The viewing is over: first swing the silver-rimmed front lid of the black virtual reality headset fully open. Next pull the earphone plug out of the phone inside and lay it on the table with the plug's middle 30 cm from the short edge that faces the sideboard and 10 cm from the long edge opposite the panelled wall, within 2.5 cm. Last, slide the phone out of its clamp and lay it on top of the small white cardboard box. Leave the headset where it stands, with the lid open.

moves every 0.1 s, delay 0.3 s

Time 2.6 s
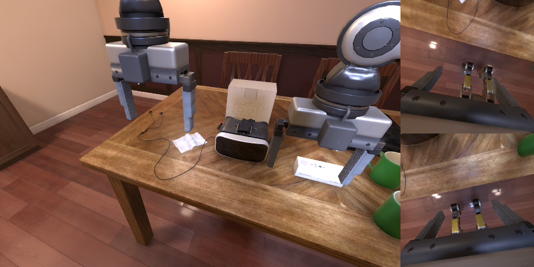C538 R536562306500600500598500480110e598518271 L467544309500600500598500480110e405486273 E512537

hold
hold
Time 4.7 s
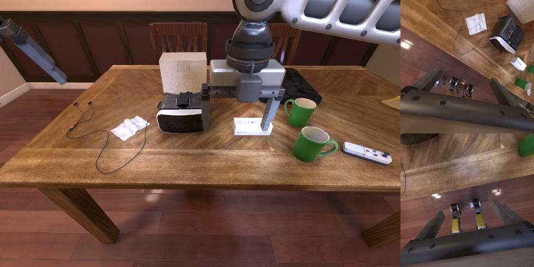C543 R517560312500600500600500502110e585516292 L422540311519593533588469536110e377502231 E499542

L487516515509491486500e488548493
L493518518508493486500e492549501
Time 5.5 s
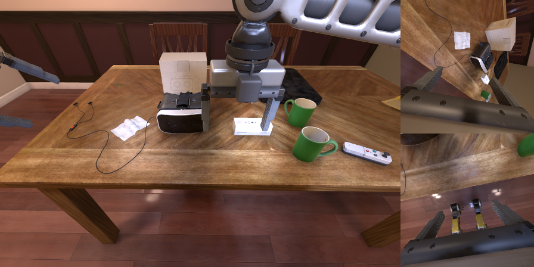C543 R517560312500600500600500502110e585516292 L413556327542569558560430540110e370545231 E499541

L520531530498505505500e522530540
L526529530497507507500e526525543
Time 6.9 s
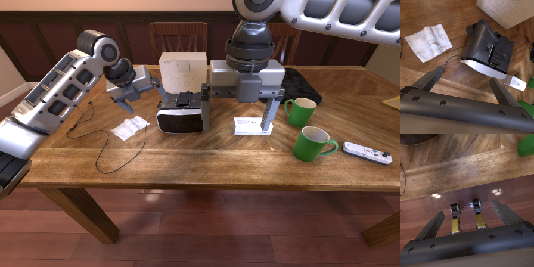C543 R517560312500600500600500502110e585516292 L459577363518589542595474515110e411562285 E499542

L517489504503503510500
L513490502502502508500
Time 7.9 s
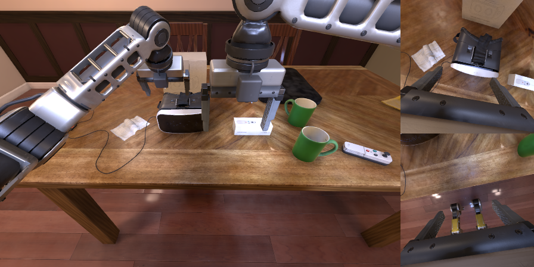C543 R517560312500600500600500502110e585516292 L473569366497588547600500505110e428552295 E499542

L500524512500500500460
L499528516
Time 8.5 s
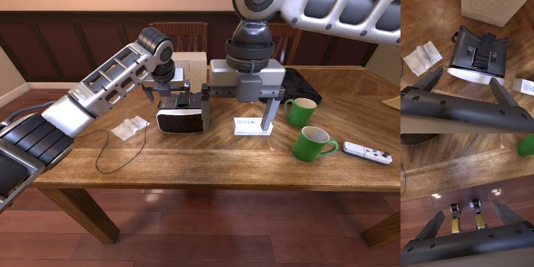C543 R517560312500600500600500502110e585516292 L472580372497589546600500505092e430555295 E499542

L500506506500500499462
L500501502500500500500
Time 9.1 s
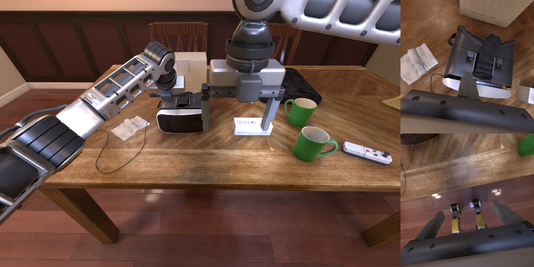C543 R517560312500600500600500502110e585516292 L472587378498588547600500505000e434556295 E499542

R500505506505494496500 L499507498
R500507508508492494500 L499508495
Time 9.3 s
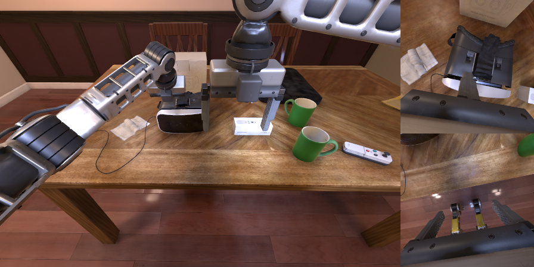C543 R517560312500600500600500502110e585516292 L472587378498588547600500505000e434556295 E499542

R501508511510489492500 L500505493
R501508512511488492500 L500503491
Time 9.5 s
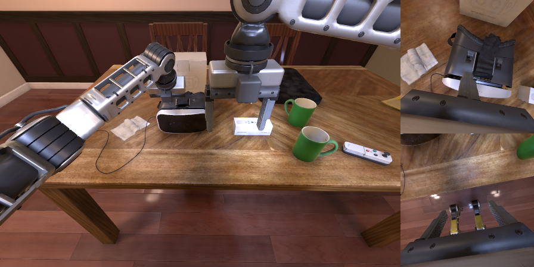C543 R517561313502600502600498506081e585516292 L472588378498588547600500505000e433556295 E499542

R500508512511488492500 L500502488
R500508512511488491500 L500503486
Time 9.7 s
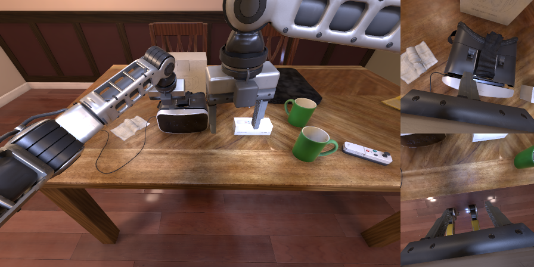C543 R517562315507599509599492512080e583515293 L472589377498588547600500505000e433557294 E499542

R500508512511488491500 L501503485
R500508512510488492500 L501504484
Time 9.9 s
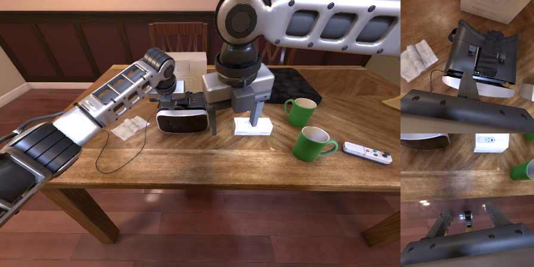C543 R517565319512597521596483522080e581515294 L472589374498588547600500505000e430559293 E499542

R500508512510488492500 L501505483
R499508513511488492500 L501506483
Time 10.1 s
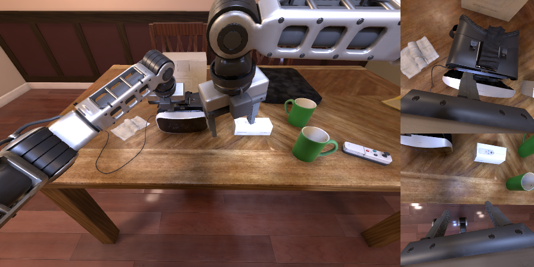C543 R517567321517594530592474529080e579514294 L472590371498588547600500505000e428561292 E499542

R499508512511488492500 L501508484
R499508512511488491500e494497501 L500512485
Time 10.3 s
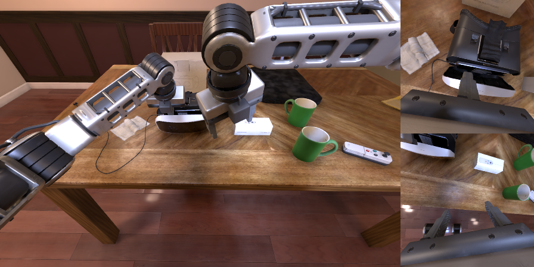C543 R517568323519591537589468534080e579514295 L472591368498588547600500505000e427562292 E499542

R499507512511488491500e493497501 L500515485
R498507512510488492500e495498501 L500518488
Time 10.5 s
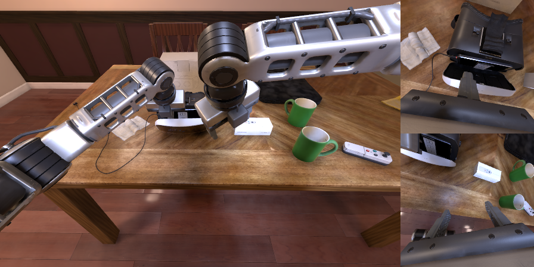C543 R517570326520586546583460539080e577514295 L473592364498588547600500505000e425564290 E499542

R499507512510488492500e495499501 L501521490
R498507512511488492500e495502502 L500523494
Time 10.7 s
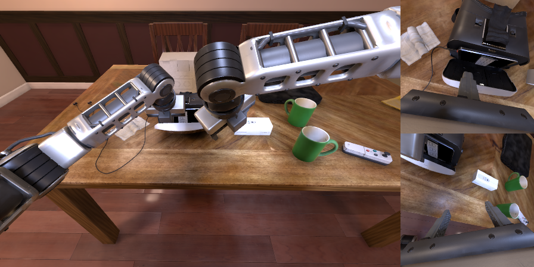C543 R517571329522580555576451542080e576514295 L473595361498588547600500505000e424567289 E499542

R498507511511488492500 L500522497
R498508511511488492500 L500521500
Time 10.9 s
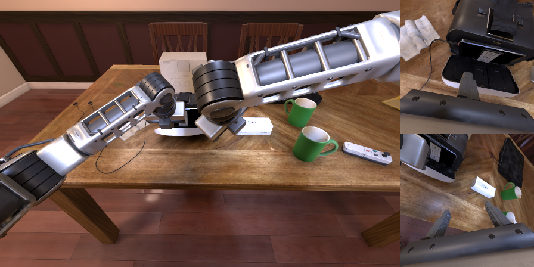C543 R516573332521575563569443545080e575513295 L473599358498588547600500505000e422569287 E499542

R498508511511488492500 L500520501
R497507511510488491500 L500517501
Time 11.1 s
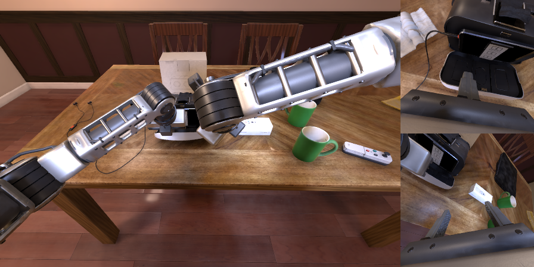C543 R516575334519567571560435546080e574514296 L473604357498588547600500505000e422572285 E499542

R497506511510488491500 L500511501501500500500
R497506511511488492500 L500498502504500500500
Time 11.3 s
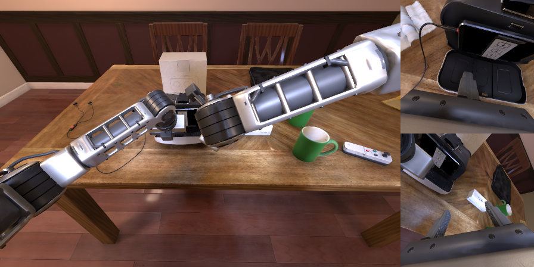C543 R515576337516560578552427545080e573515296 L473609357498588547600500505000e422574284 E499542

R497507510511488492500 L500486502507500500500
R497507510511488492500 L500479501510500500500
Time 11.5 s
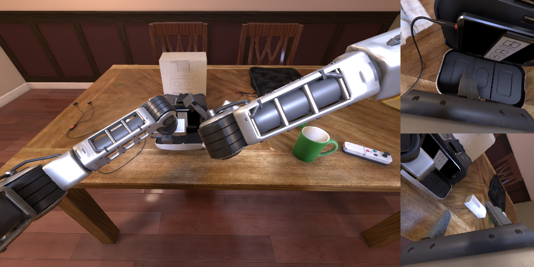C543 R515578339512553584542421543080e572515297 L473612357498588547600500505000e422575283 E499542

R497507510510488492500 L500477501511500501500
R497507510510488492500e506517502 L500479501509500501500
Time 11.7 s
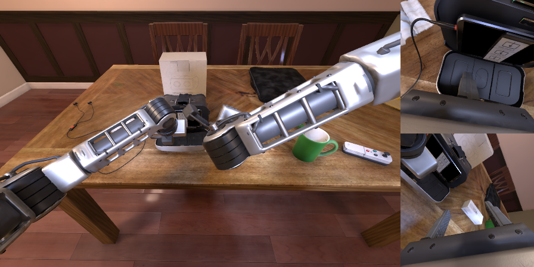C543 R514579342507544589533415540080e571516297 L473611358498586550600500505000e422576283 E499542

R496507510511488492500e512525502 L500483501507500500500
R497507510511489492500e511523501 L500491501504500500500
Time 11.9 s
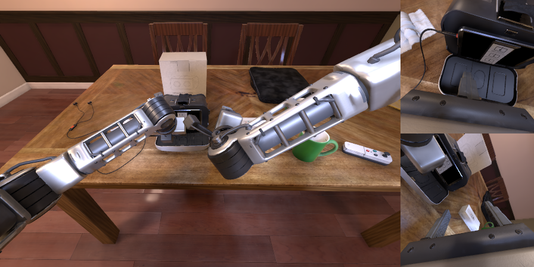C543 R513581344501537593524410535080e570518298 L473606358497582557600500505000e420575282 E499542

R496506509510489492500e510519500 L500497501502500500500
R497505507508491493500e509514499
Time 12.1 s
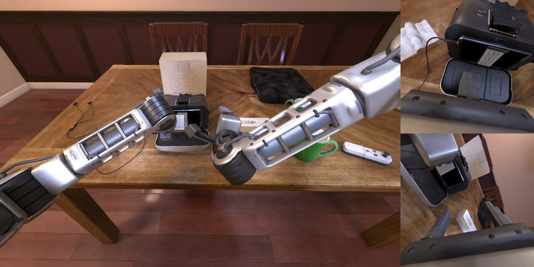C543 R512583347493527596513405528080e573524298 L473601358497578563600500505000e418575282 E499542

R499504504505494495500e506509499
R499502502503497498500e505506499
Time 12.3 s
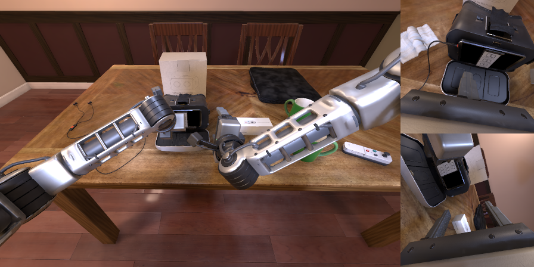C543 R511584348488522597507403523080e574526298 L473600358497577564600500505000e418575282 E499542

hold
hold
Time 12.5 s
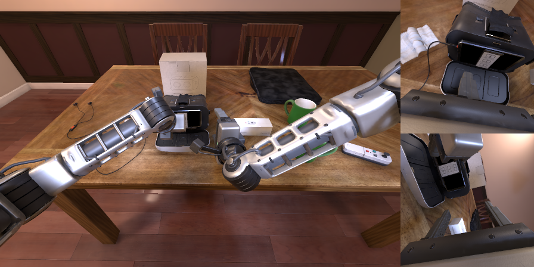C543 R511585350483517597501402518080e575529298 L473600358497576564600500505000e418575281 E499542

hold
hold
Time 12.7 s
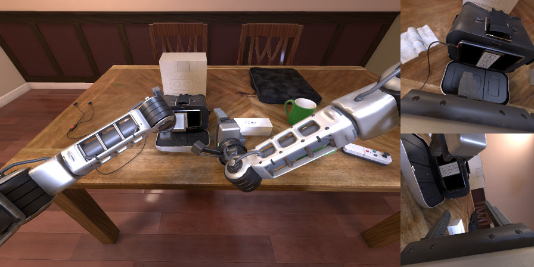C543 R511585350482516597500401516080e576531298 L473600358497576564600500505000e418575282 E499541

hold
hold
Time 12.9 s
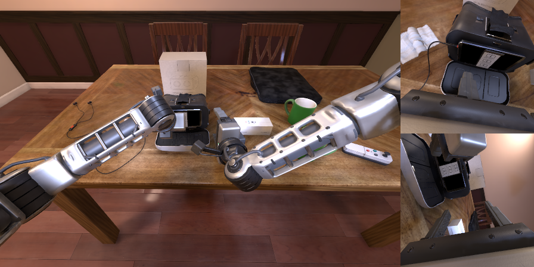C543 R511585350482516597500401516080e577531298 L473600358497576564600500505000e418575282 E499542

R500500500500500500503 L499499500501502503540e497495502
L497498500502504507540
L495496501504506511540
L495495501505508514540
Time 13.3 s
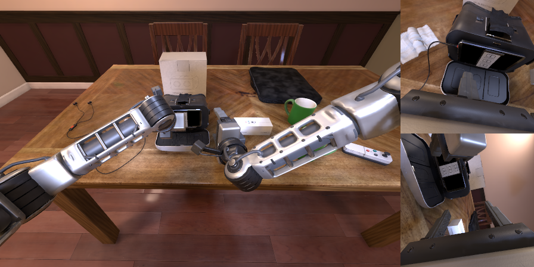C543 R511585350482516597500401516080e577531298 L473600358497576565600501504003e417574282 E499542

R500500500500500500503 L494495501506509515500
R500500500500500500503 L494495501506509515500
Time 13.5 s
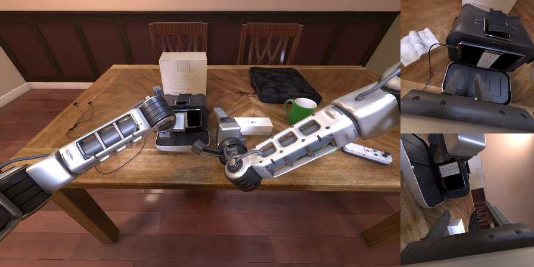C543 R511585350482516597500401516080e577531298 L472599358494575566600507501055e417573282 E499542

L495495501506509515500
L495494501506509515500
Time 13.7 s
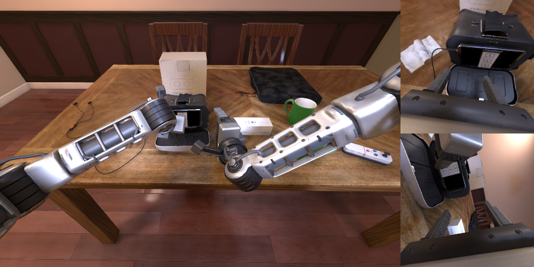C543 R511585350482516597500401516081e577531298 L471598359490571570598519495080e415572283 E499542

R498501502 L494494501505509515500
R496503504e498506501 L494495501505508515500
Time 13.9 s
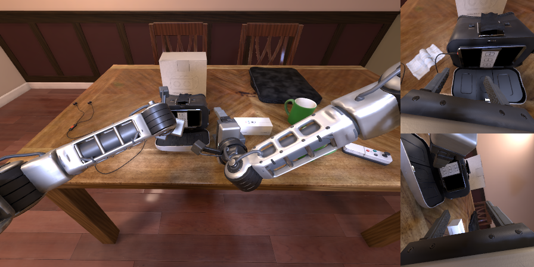C543 R511585350482516597500401516083e577531298 L470597359488567573596527490080e415571283 E499542

R495504505500501500500e499510501 L495496501506508515500
R496504505500502500500e500512501 L496496500506509515500
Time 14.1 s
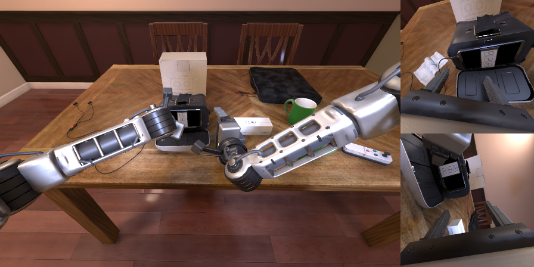C543 R511585350482516597500401516083e577531298 L469596359486562577591539485080e413570283 E499542

R496504504e498512500 L495496500506509515500
R496503505500501499500e499510500 L496496501506509515500
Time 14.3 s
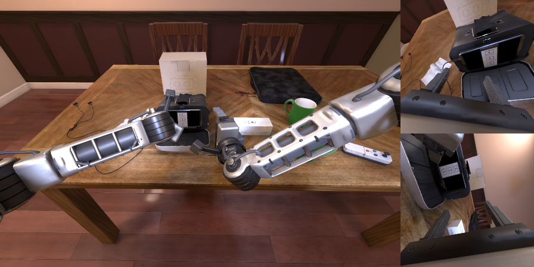C543 R510586351482516597500401516083e576532298 L467595359484558580585550481080e412569283 E499542

R494504506500501499500e498514500 L496496501505509515500
R492506508500502500500 L496497501505508515500
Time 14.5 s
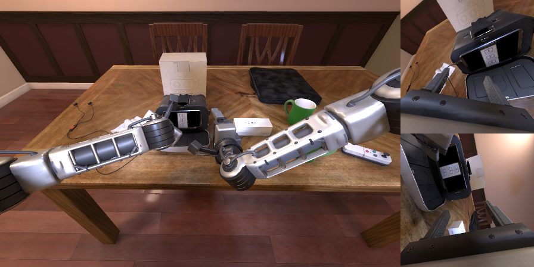C543 R509587352483516597500401516083e576535298 L466594359483552584577560478080e410568282 E499541

R492507509500502499500 L496498501506508515500
R491507509500502499500 L496498501506509515500
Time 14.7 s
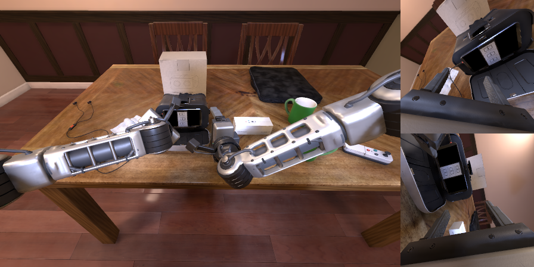C543 R508587353484516597500401516083e576536298 L465592359483546587568570476080e409566282 E499542

R491507508500502500500 L496498500506509515500e491492498
R492507508500502500500 L496498500506509515500
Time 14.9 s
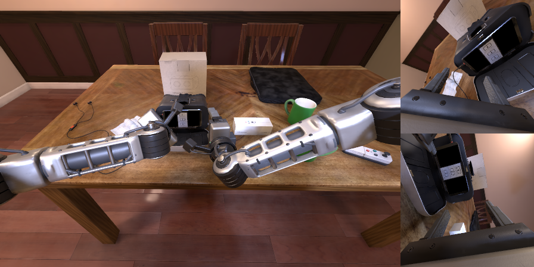C543 R506589355486516598500401516083e573541299 L464592360484539591554580475080e406565281 E499542

R494505506500502499500 L496498501505509515500
R495503504 L496499501505508515500
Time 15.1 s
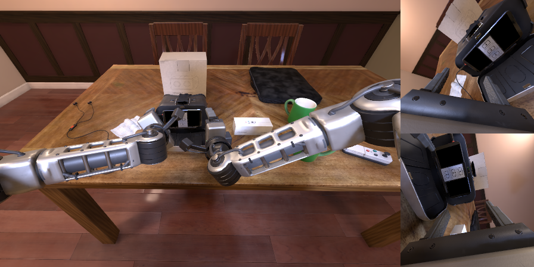C543 R504590357487516598499401516083e571541299 L464592360486535593546585475080e405564281 E499542

R496503504 L497499500506509515500
R497503504499501500500 L497499500506508514500
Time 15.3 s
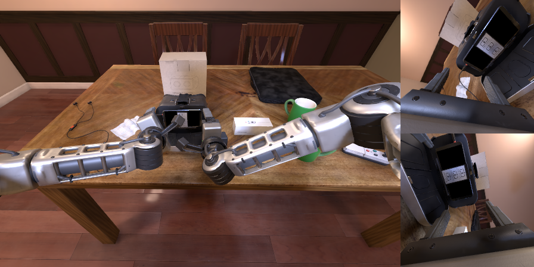C543 R502592359489516598499401516083e569543300 L463591360488529595534591476080e403562281 E499542

R497503504 L498499500504506511500
R496503503500501500500 L499500500503505508500
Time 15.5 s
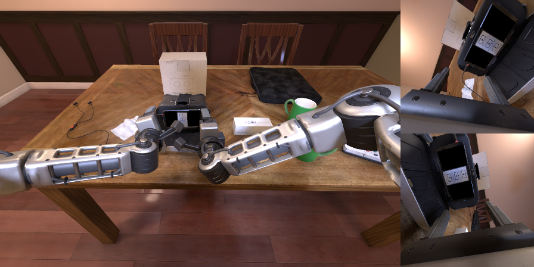C543 R501593360490516598499401516083e567544300 L462591360491524597521595478080e402561280 E499542

R498502502 L499500500
hold
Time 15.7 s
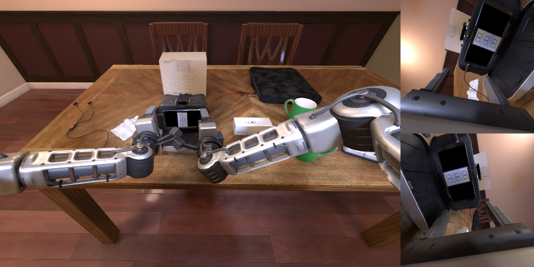C543 R501593360490516598499401516083e566544300 L461591360495519598509598482080e400560279 E499542

hold
hold
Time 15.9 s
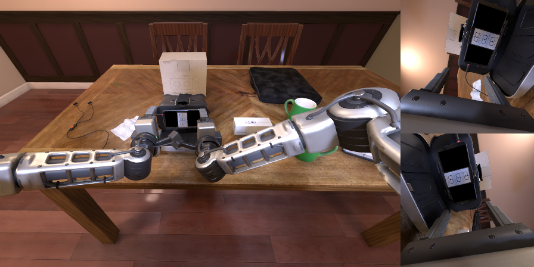C543 R500594361491517598499401517083e564545300 L461591360498516599502599484080e399560278 E499542

hold
R500502507 L500501510500500500460
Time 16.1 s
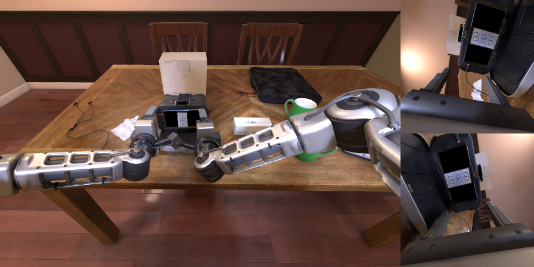C543 R500594361491516598499401516083e564545300 L461591360498516599501599484080e399560278 E499542

R500504514 L499503520500500500460
R499505518 L499503522499500500460e509497508
R499504518 L499503519499500501475e508495508
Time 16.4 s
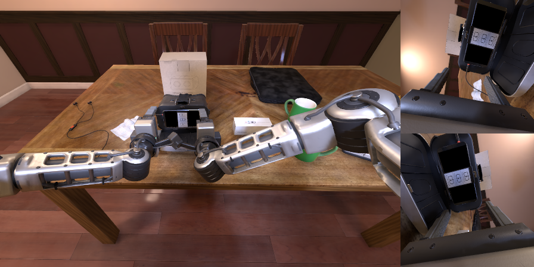C543 R500594361491516598499401516083e564545300 L461591360498516599501599484080e399560278 E499542

R499503514 L500502514
R500503510 L499502510
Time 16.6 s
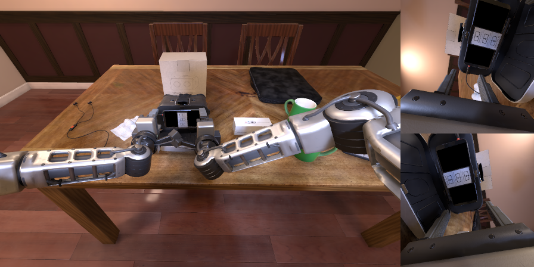C543 R500595365491516598499401516083e563546300 L460592366498516599501599484026e401559280 E499542

R500502508 L500501505
R500501507
